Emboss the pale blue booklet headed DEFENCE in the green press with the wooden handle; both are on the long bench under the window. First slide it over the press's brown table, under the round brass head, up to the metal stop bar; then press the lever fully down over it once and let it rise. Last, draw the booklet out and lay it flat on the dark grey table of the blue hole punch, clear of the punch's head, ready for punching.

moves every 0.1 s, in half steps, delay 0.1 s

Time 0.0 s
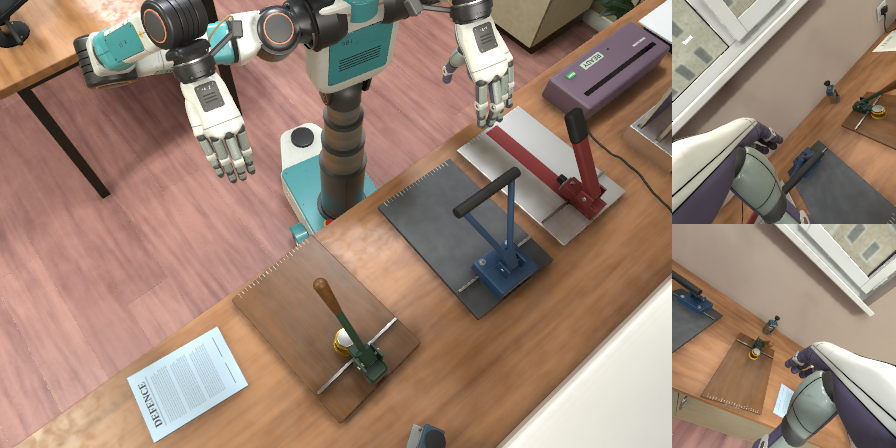C563 R459680381500600500545500411093t515490622i521603619m504605623r487605619l472601598e392683435 L559671399500600500455500589093t515510622i521397619m504395623r487394619l472399598e612651465

hold
R499494502 L499494502
R499482502e498478506 L499480502e500490497
R499466502e497460510 L499464502e498476496
R500452503e497448510 L499454504e497468498
R500448503e498444509 L500450503e496466499
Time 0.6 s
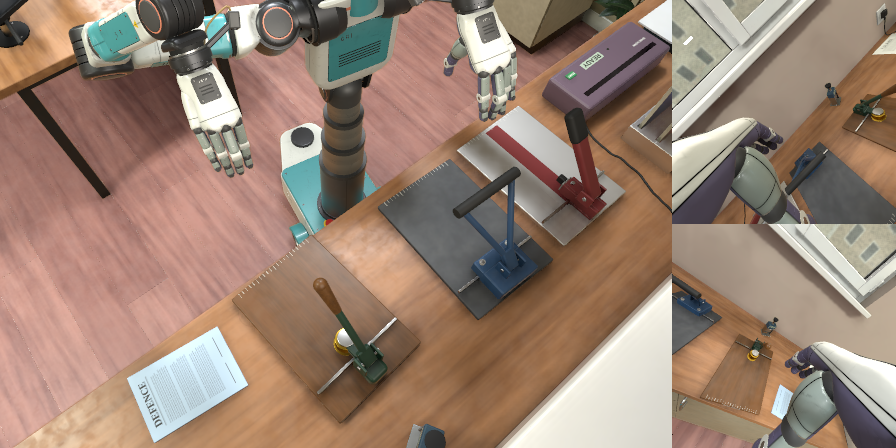C563 R458675382500600500545500411093t515490622i521603619m504605623r487605619l472601598e391678436 L558666399500600500455500589093t515510622i521397619m504395623r487394619l472399598e612649464

R502454501e498450509 L500454500e496464499
R500462500e498456506 L500462500e497466500
R500462500e498458506 L500462500e499466502
R500462500e499458504 L500462500e499466502
R500462500e499458504 L500464500e499466502
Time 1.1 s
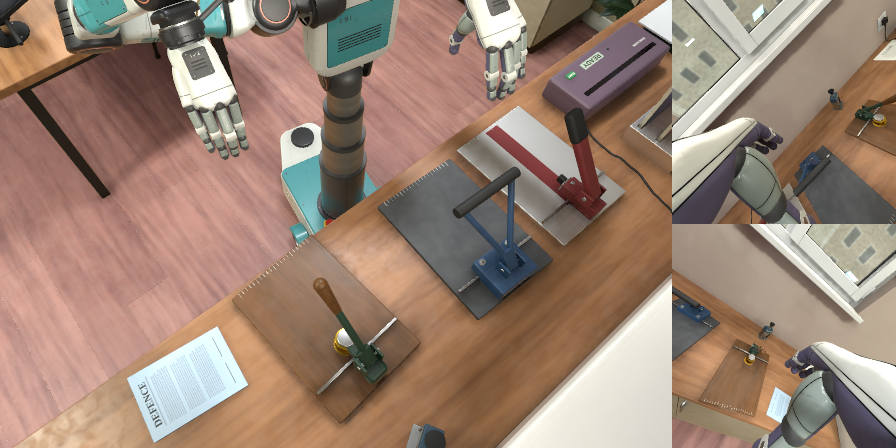C563 R459662382500600500545500411093t515490622i521603619m504605623r487605619l472601598e391664438 L558654399500600500455500589093t515510622i521397619m504395623r487394619l472399598e611639464

R500462500e499458504 L500464500e500468500
R501468498e499464502 L500470500e501470498
R501482498e498480496 L500482500e503478500
hold
hold
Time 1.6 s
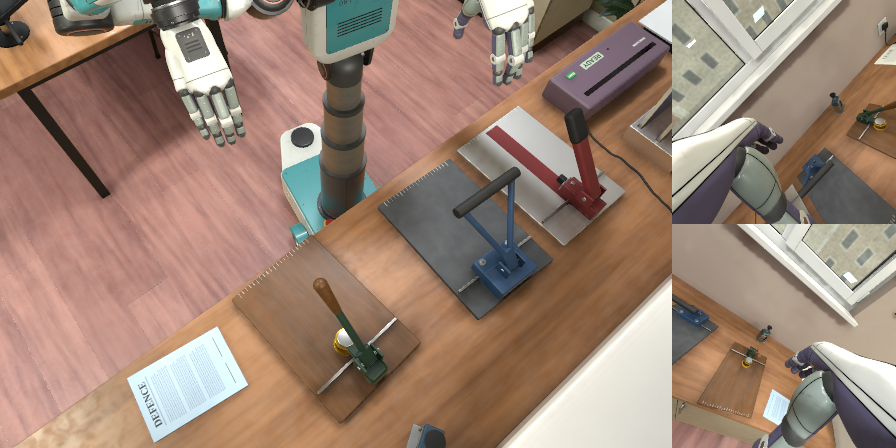C563 R459655381500600500545500411093t515490622i521603619m504605623r487605619l472601598e391654439 L558646399500600500455500589093t515510622i521397619m504395623r487394619l472399598e611630464

hold
hold
hold
Rt504502501i500502499
Rt528517502i501509496m500507498r500502499
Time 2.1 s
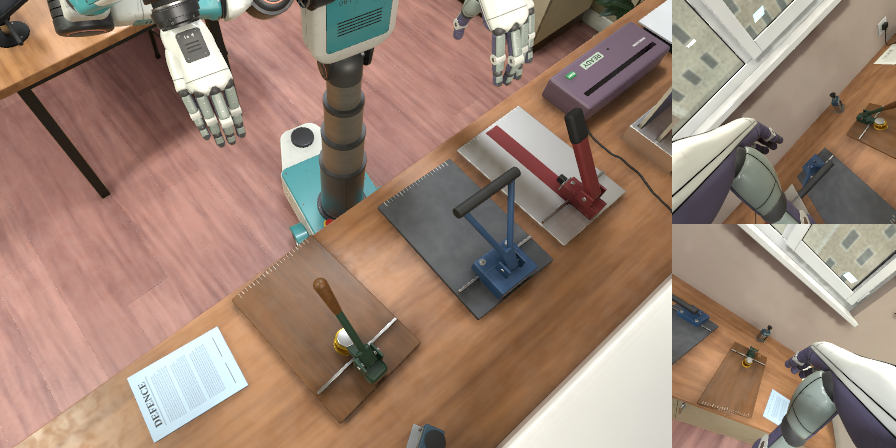C563 R459655381500600500545500411093t515490622i521603619m504605623r487605619l472601598e390654439 L558647399500600500455500589093t515510622i521397619m504395623r487394619l472399598e611630464

Rt553547492i503524486m500522493r499508497l498504498 L502498501
Rt554574473i504530479m500530487r497524486l494510493
Rt522585456i504524479m501533479r496531477l491515487
Rt487569460i503513486m501518487r496522481l491514485
Ri501505494m500510491r498511489
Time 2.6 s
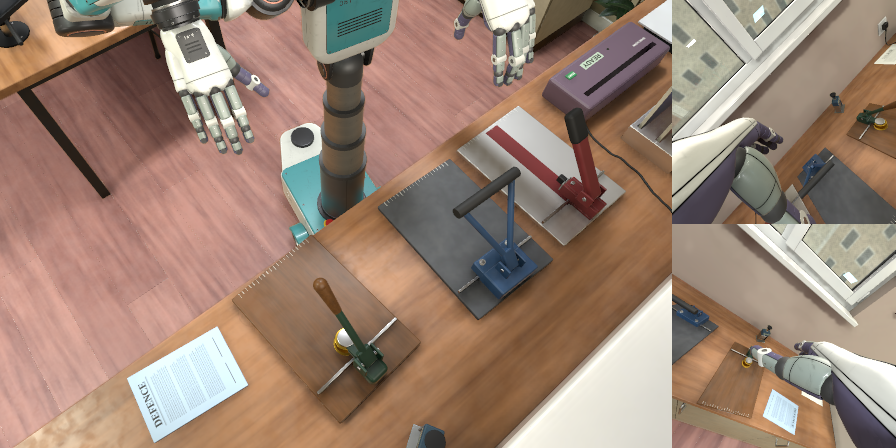C563 R459655381500600500545500411047t577577590i526637596m504642606r484634602l464614589e391654439 L559646399500600500455500589093t515510622i521397619m504395623r487394619l472399598e611630464

Rt488514490i501502498m500506493r499504496
Rt493505497i500501499r500503496
R500498500t496503499
R501502488500502497500r500502498
R502508467498506493500t498500501r500501498
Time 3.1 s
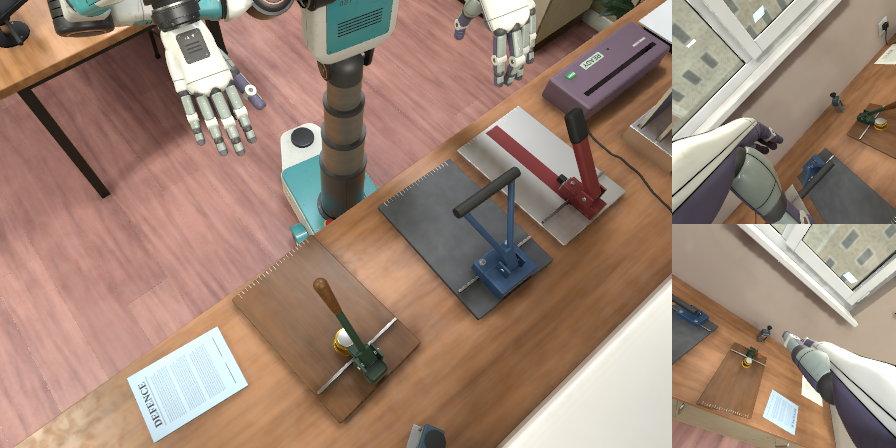C563 R459655380500600500545500411026t557604574i527640592m504650597r483641593l460620581e391654439 L559646399500600500455500589093t515510622i521397619m504395623r487394619l472399598e611630464

R503516442493512490500t499500500e506522475
R503528418491516486500e510536463 L498498503
R506544390490518483500e514542458 L501500498
R504562371490522483500e516542462 L504502495
R494580364487528483500e514532471 L503500500
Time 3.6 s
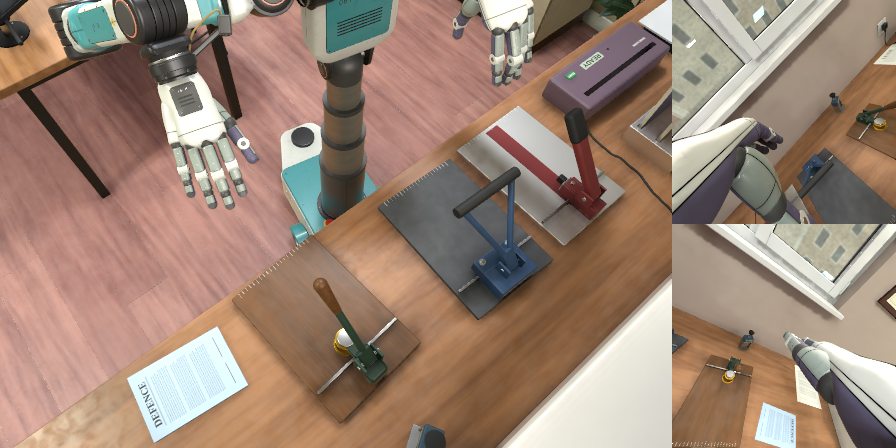C563 R460663358512599493532489406026t556604574i527640592m504650597r483642592l460620581e392661432 L558647399500600500455500589093t515510622i521397619m504395623r487394619l472399598e611630464

R480602366485530484500e507518483
R468624369485532486500e508504489
R456650378486532492500
R446680391487534498500e520620470 Le500502497
R443686423487528500500e541748475
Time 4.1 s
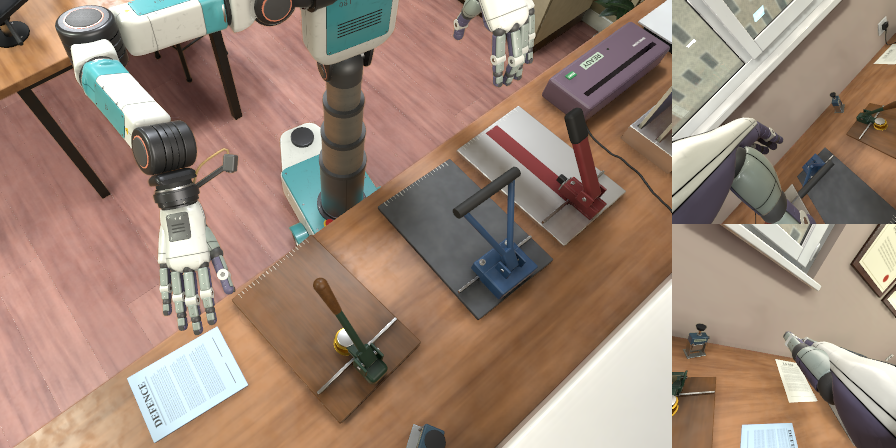C563 R451697323518596478502477403026t556604574i527640592m505650597r483642592l460620581e395663426 L559647399500600500455500589093t515510622i521397619m504395623r487394619l472399598e611631464

R451708442486524505500 L496498505
R439736468493524512500
R443696500496516515500
R450652520495508514500
R457634531499504512500e508554536
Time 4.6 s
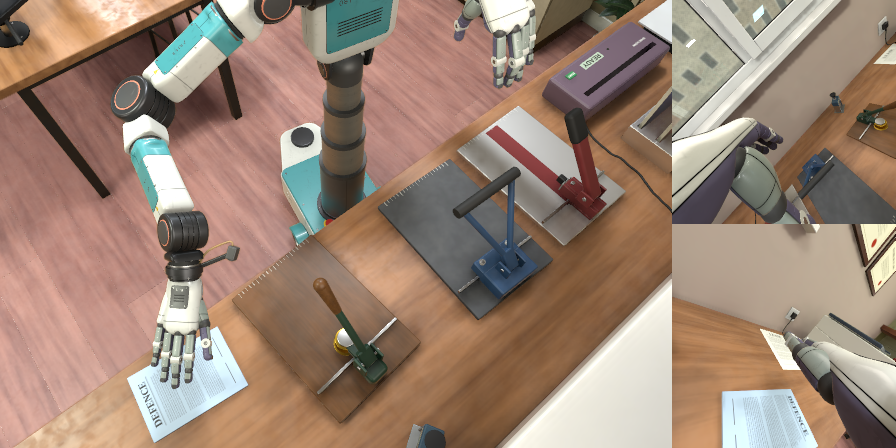C563 R436748315507595469487470406026t556604574i527640592m505650597r483642592l460620581e403707428 L559647399500600500455500589093t515510622i521397619m504395623r487394619l472398598e611630464

R466606529500504510500e504536528
R478574523501502508500
R490540517
R496512509
hold
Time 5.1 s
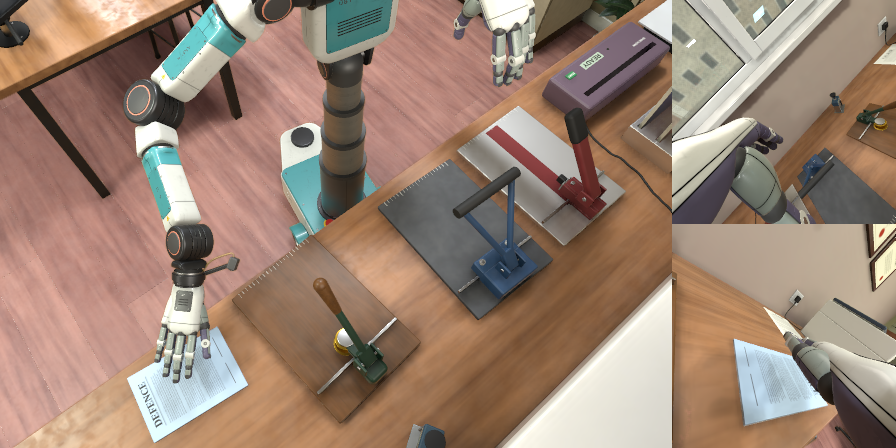C563 R429769321500595469488469406026t556604574i527640592m505650597r483642592l460620581e404717435 L559646399500600500455500589093t515510622i521397619m504395623r487394619l472398598e611631464

hold
hold
R500498500
hold
R500498500
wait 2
R500498500
hold
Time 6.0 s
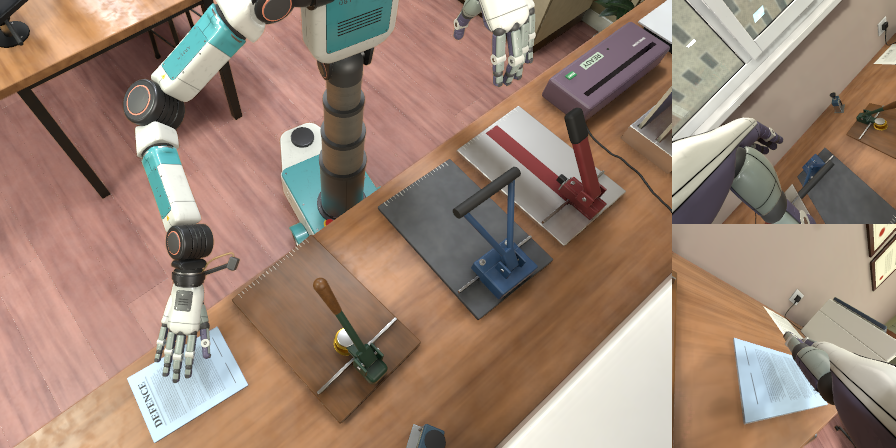C563 R429769321500595469488469406026t556604574i527640592m505650597r483642592l460620581e404717435 L559646399500600500455500589093t515510622i521397619m504395623r487394619l472398598e611631464

R498506499
R497522498
R497540498
R498554499
R500554500
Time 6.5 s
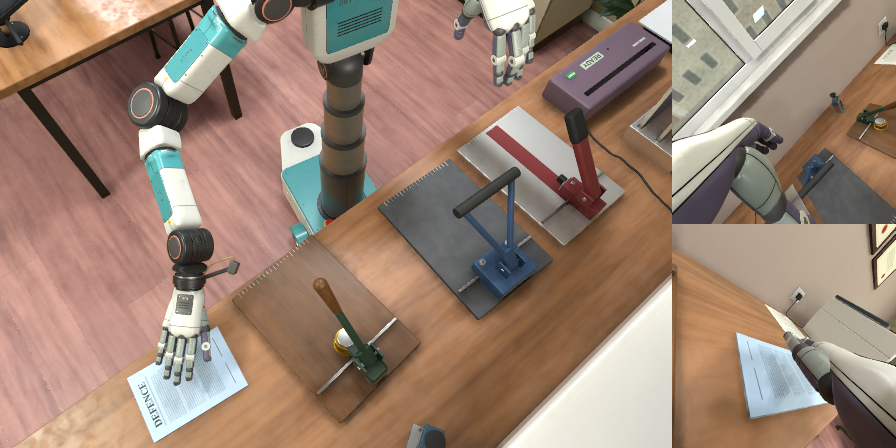C563 R428774320500595469488469406026t556604574i527640592m505650597r483642592l460620581e406719435 L559647399500600500455500589093t515510622i521397619m504395623r487394619l472398598e611631464

R500542503
R500524500
hold
R500502500
hold
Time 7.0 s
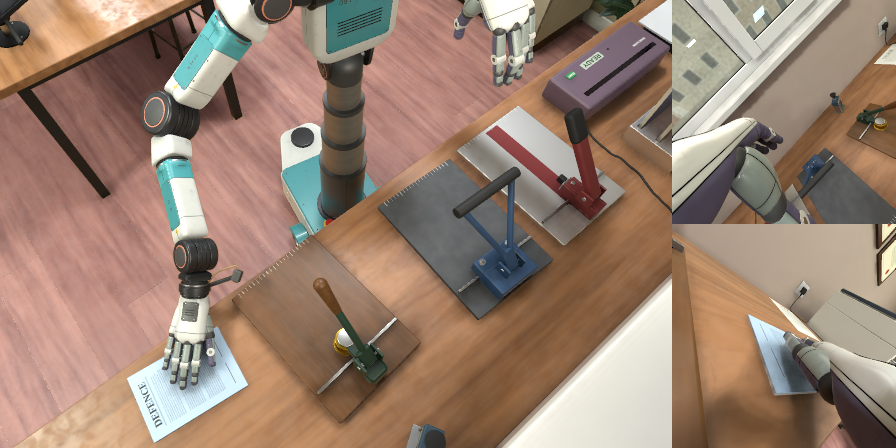C563 R429784320500595469488469406026t556604574i527640592m505650597r483642592l460620581e411724435 L559646399500600500455500589093t515510622i521397619m504395623r487394619l472398598e611631464

hold
hold
hold
R499502502
R499508502
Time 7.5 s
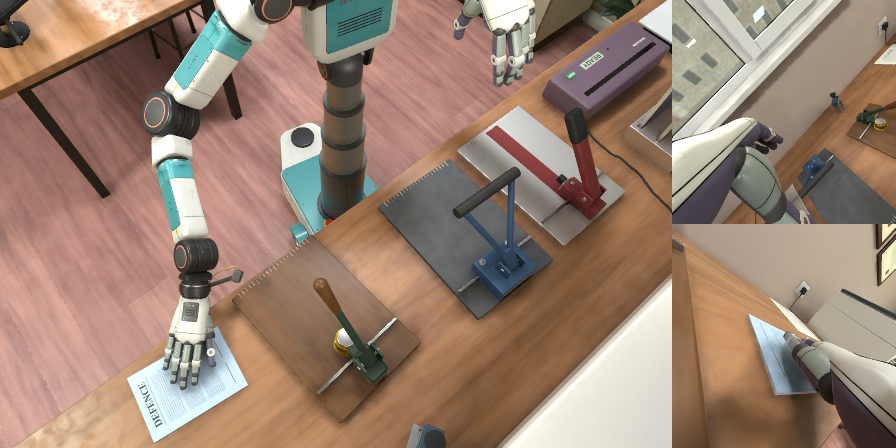C563 R429784320500595469488469406026t556604574i527640592m505650597r483642592l460620581e411725435 L559647399500600500455500589093t515510622i521397619m504395623r487394619l472398598e611631464

R497510500
R497510500
R497508500
R500508500m500499502
R499508502m500499502e492486491
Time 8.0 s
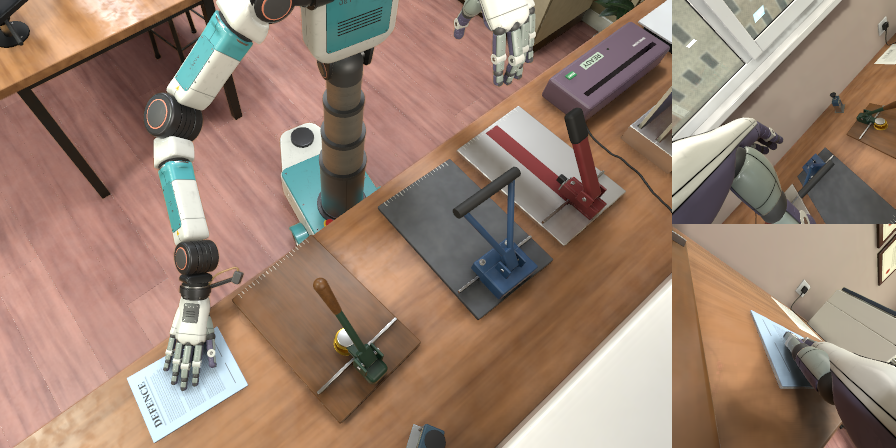C563 R428786320500595469488469406027t556604574i527640592m505651595r483643591l460620581e412726435 L559646399500600500455500589093t515510622i521397619m504395623r487394619l472398598e611631464

Re492488494
R497504500m500497503
R500504500i500499501m499497503e509510502
Rr499499501
Ri500499501
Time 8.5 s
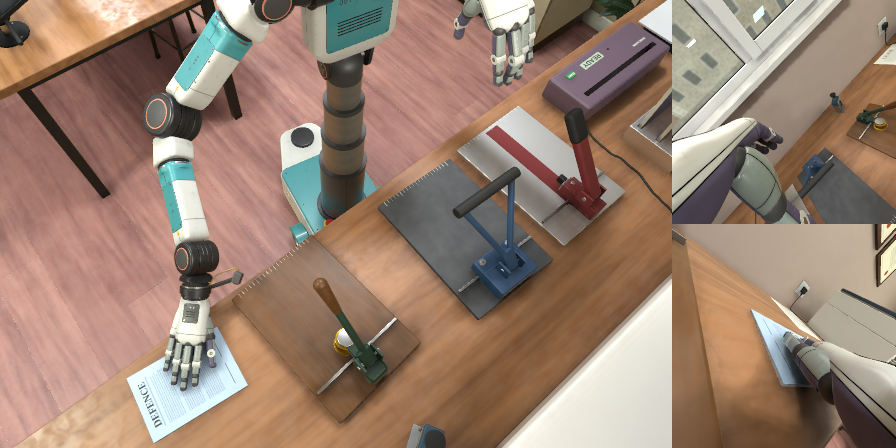C563 R428787320500595468488468406027t556604574i527641591m505651595r483643591l460620581e412726435 L559646399500600500455500589093t515510622i521397619m504395623r487394619l472398598e611631464

Ri500499502r499499500
R496508502i500498502r500498502
R493512502i500499502m499497504r500497503
R492512511r500499501
R492512524
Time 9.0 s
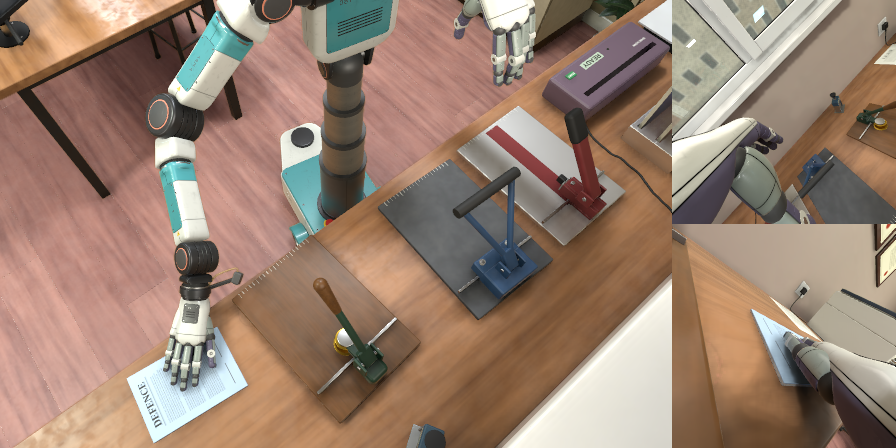C563 R428787320500594467488467406027t556604574i527641591m505651594r483643591l460620581e412726435 L559646399500600500455500589093t515510622i521397619m504395623r487394619l472398598e611631464

R488510543m498496505r499499501
R488510560i500497504m498495506r499498503l501498502
R485510574m498494507
R485510578m499494507l500501499
R486510569i500497504m499494507r500496505l500501499
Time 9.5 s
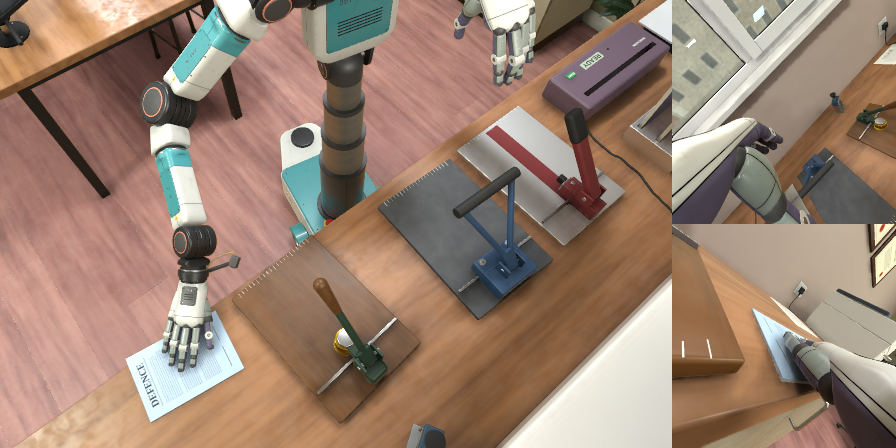C563 R425787331499594467489467406027t556604574i527641591m504651595r482643590l461620582e407727446 L559646399500600500455500589093t515510622i521397619m504395623r487394619l472398598e611631464

R488506553i500496504m499494507
R493494532m499494508r500496505
R498480513i500497502r500496505
R500462503i500499500e475466494
R500444500i500502498m499496504r500501499e470458493
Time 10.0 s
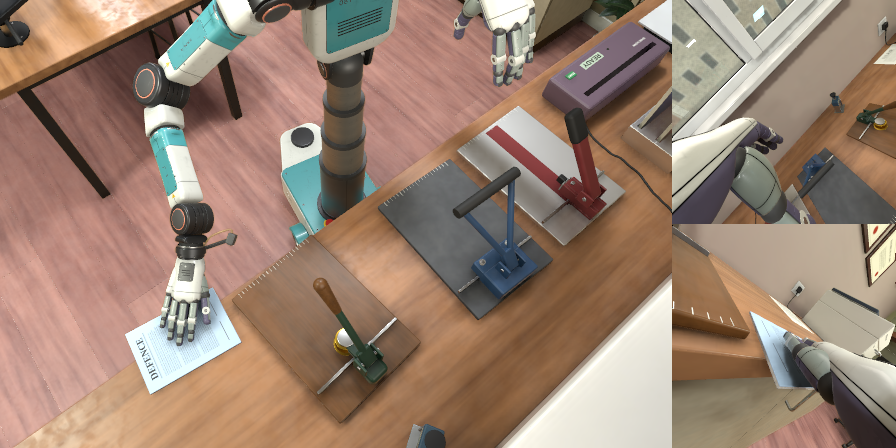C563 R423785343500595468488468406024t556604574i527637595m504648600r482639595l460621581e402724457 L559647399500600500455500589093t515510622i521397619m504395623r487394619l472398598e611631464

R500430500i500503498m500504495r500503497e469452495
R500428500m501505494r500503497e472454497
R500442500e480464497
R500462500r500501499e487476498
R500480500i500501499r500501499
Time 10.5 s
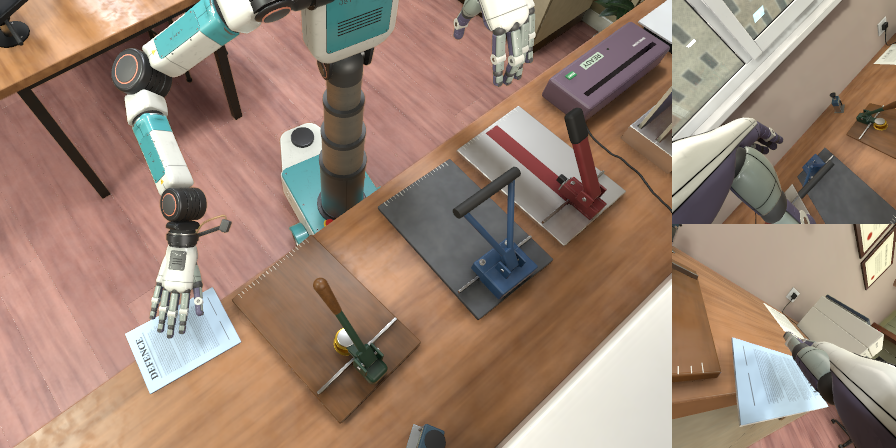C563 R423768343500595469488469406026t556604574i527640592m504649598r482641593l461621581e394713455 L559646399500600500455500589093t515510622i521397619m504395623r487394619l472398598e611630464

hold
Rr500501499
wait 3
R499500502
hold
R499500502
hold
hold
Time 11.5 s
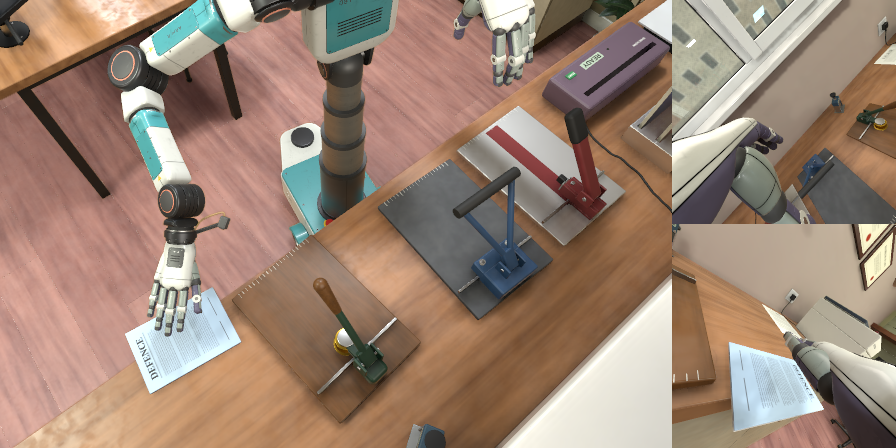C563 R423766343500595469488469406026t556604574i527641592m504650597r482642592l461621581e394712455 L559646399500600500455500589093t515510622i521397619m504395623r487394619l472398598e611631464

Ri500499501r500499500
Rt510493504i499495506m500498502r500499501
Rt522468520i497485515m500488511r501494507l501498502
Rt513439537i496477519m500475519r503486515l503495506
Rt480418543i496471519m500465520r504477520l507489511
Rt444419528i497479512m500475512r504476517l508487512
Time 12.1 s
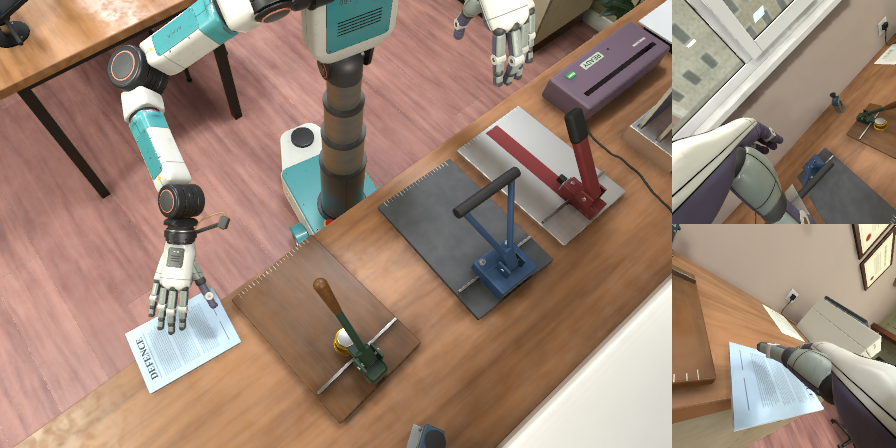C563 R423766343500595469488469406051t575560603i524621610m504631613r484632603l463617585e394712455 L559646399500600500455500589093t515510622i521397619m504395623r487394619l472398598e611631464

Rt448445511i498487506m500481506r503478512l508486511
Rt470473500l504492506
Rt488489497i500498501l502496503
R499500502t494498498i500498501m500496501r500495501l501498502
R493502502494496501500t496503498i500495502m500494501r500493501l501496502
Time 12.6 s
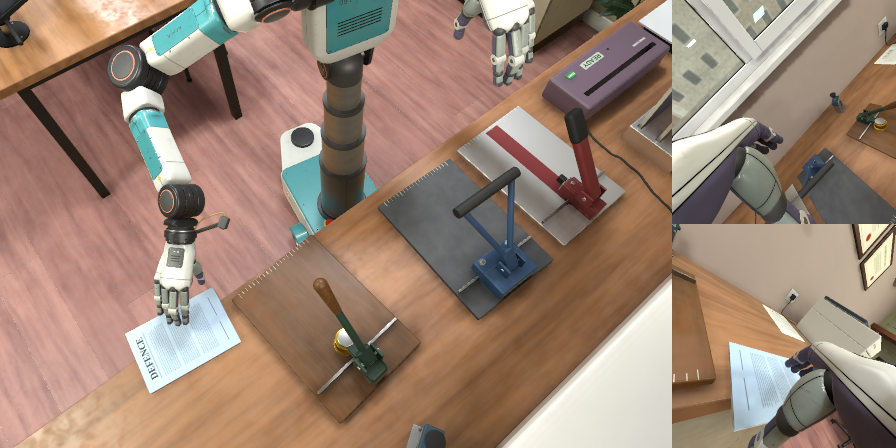C563 R423766343500595469488469406093t517491623i521604619m505605623r488605619l471601598e394712456 L559646399500600500455500589093t515510622i521397619m504395623r487394619l472398598e611631464

R486504502487492500500t498507499i500492502m499491500r500491500l501494503
R479508505483488500500t499510500i500491503m499490500r500490500l501493503
R471510509478484499500t500510500i500491502m500489500r500490500 L498498503
R467512508473482500500t500511500i500493502m500489500r500490500l500496502
R466516505470480500500t500510500i500492501m500489500r500489500 L501500498
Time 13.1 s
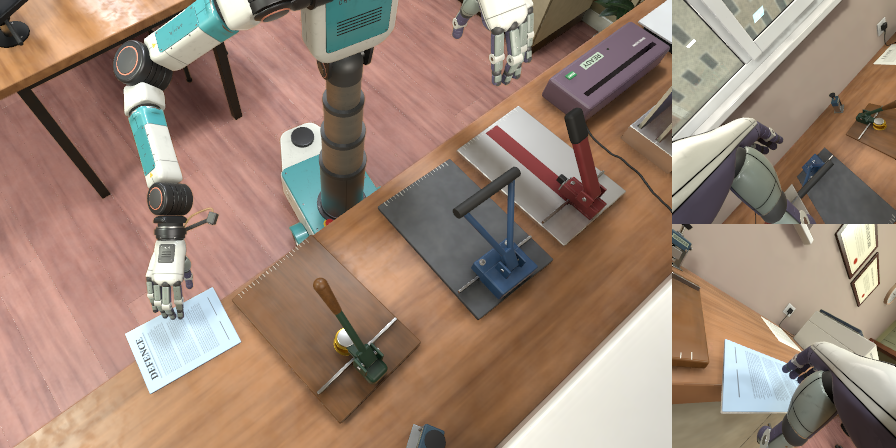C563 R417768344504589455498455411073t515503622i521592622m504591623r488591620l472593602e394715462 L558646399500600500455500589093t515510622i521397619m504395623r487394619l472398598e611631464

R468514503470478500500t500509500i500491501m500489500r500489500l500497502 L503500500
R466514505471478499500t500507500i500490500m500489500r500489500l500494502
R465516507470480497500t500505500i500490500m500489500r500489500l500492503
R466516505468482499500t500505500i500491500m500495500r500495500l500491503
R474514505467484498500t500506500m500495500r500495500l500492502
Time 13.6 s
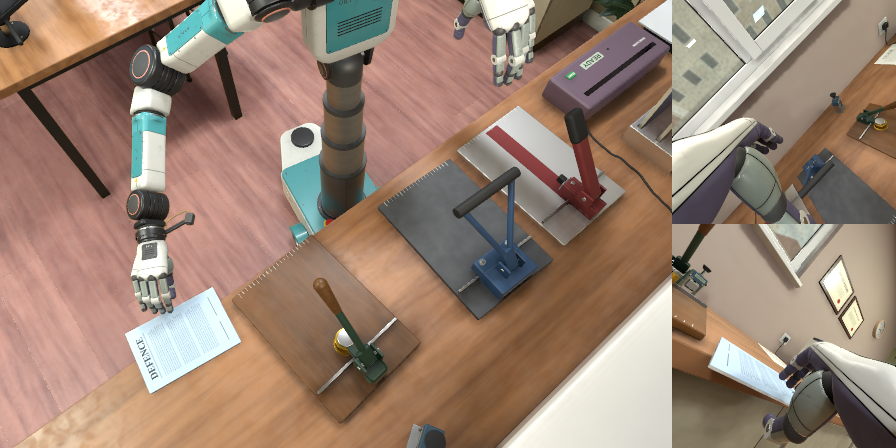C563 R408772344515573434514432428045t515515622i521577623m504574623r488574620l472585606e399723468 L559646399500600500455500589093t515510622i521397619m504395623r487394619l472398598e611631464

R483514503466488495500t500507500i500494500m500496500l500492502
R494512498466494492500t500507500m500497500l500496501
R504510495466498489500t500501499i500495499m500497499l501495501
R506508495467500491500t501511497i500492499m500496499l501495500
R504508495473502493500t500502500i500501500m500501500l500497500
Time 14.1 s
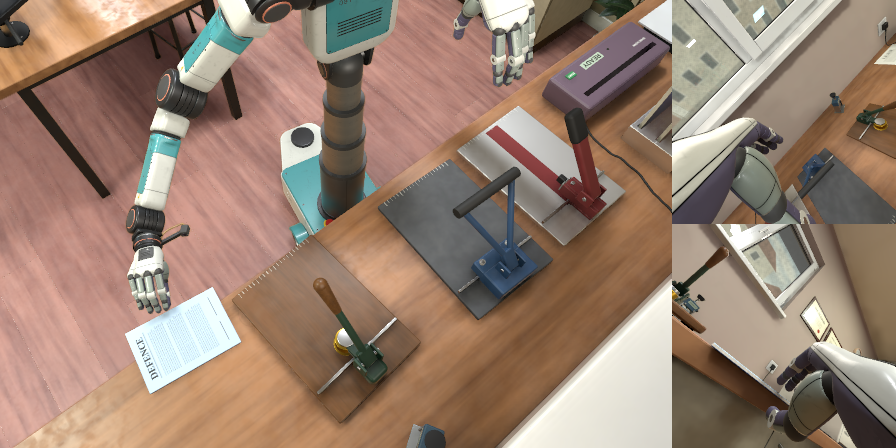C563 R406775343524547415513412455030t515523622i521568623m504569622r488570620l472575608e410735461 L559646399500600500455500589093t515510622i521397619m504395623r487394619l472398598e611631464

R502506497482500494500t500506499i500499500m500499500l500498500
R502502497488500496500t499497501i500504500m500502500
R501500498494500498500i500502500m500501500
hold
hold
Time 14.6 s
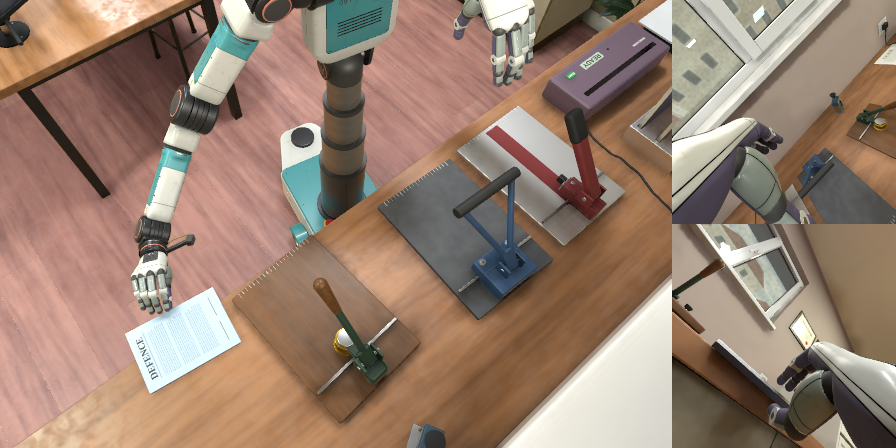C563 R406775342526534410509406467028t515526622i521569623m504569622r488570620l473572608e418739452 L559646399500600500455500589093t515510622i521397619m504395623r487394619l472398598e611630464

hold
R506498492t500503500i500498500m500498500r500496500l500496500
R510498483t500505500i500497500m500496500r500495500l500495500
R512498477i500497500r500495500l500495500
R515498476t500504500i500496500m500496500r500495500l500495500
R513500480t500504500m500496500r500495500l500495500
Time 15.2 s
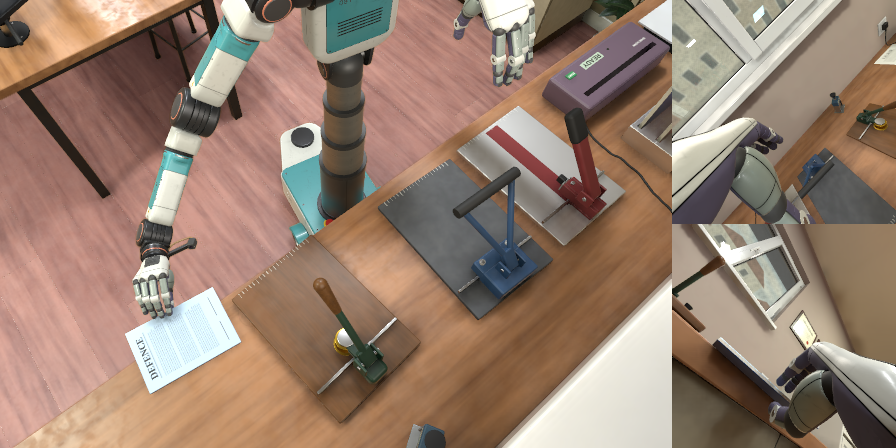C563 R408775339526534410509406467022t515530622i521567623m504566622r488565620l472567608e419739450 L559646399500600500455500589093t515510622i521397619m504395623r487394619l472398598e611631464

R509500484t500504500i500496500m500496500r500494500l500495500
R506498492t500504500i500496499m500496500r500494500l500495500
Rt500504500i500496499m500496500r500494500l500495500
Rt500504500m500496500r500494500l500495499
Rt500504500i500500501m500496500r500499500l500495499
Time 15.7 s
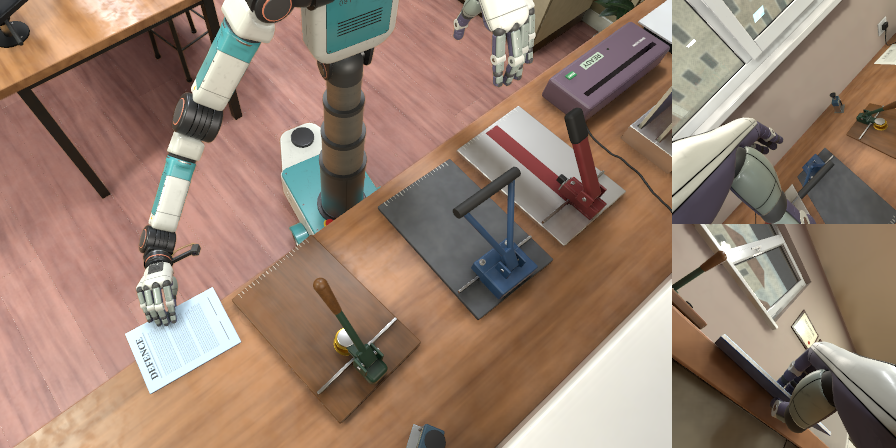C563 R411775335526534410509406467010t515536622i521560622m504560622r488557620l472559608e421739446 L559646399500600500455500589093t515510622i521397619m504395623r487394619l472398598e611631464

Rt500504500m500496500
Rt500499500m500498500r500501499l500499500
Ri500498500m500501500
R499500502i500496499
Ri500495499
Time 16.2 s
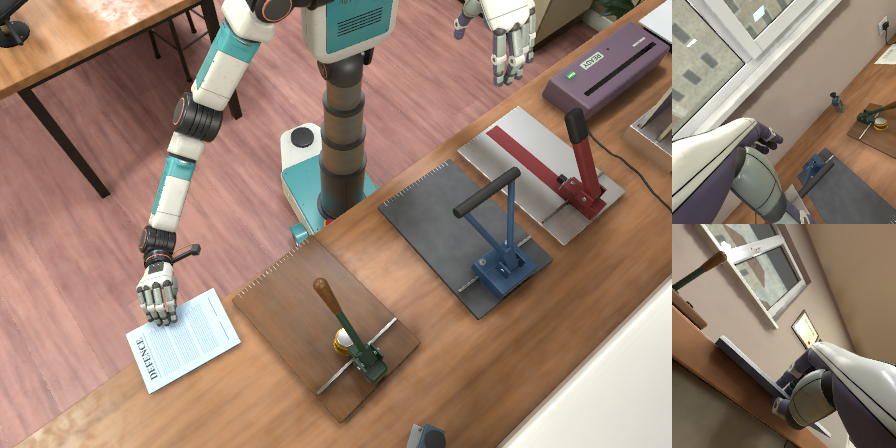C563 R411775335526534410510406467007t515537622i521560622m504558623r488557619l472554607e421739447 L559646399500600500454500589093t515510622i521397619m504395623r487394619l472398598e611631464

Rl500499500
Rt500507498i500499500m500498499l500501500
Rt502518493i499494498m500494498r500498499
Rt504527486i499488496m501491496r500496499
Rt504527485i499485494m501490495r500495498
